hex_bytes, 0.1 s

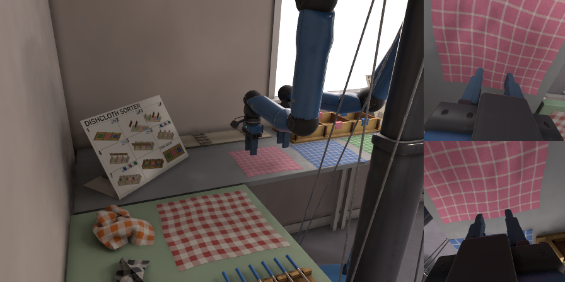R 317 565 1357, 0 100 0, -29 0 96, 40. L 170 573 1298, 1 100 0, 30 0 -96, 42. Base. Camera 629, 0 38 93, 100 0 0

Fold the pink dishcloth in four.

84F7C988680080080092C7F680B8718027F58048D5800800800
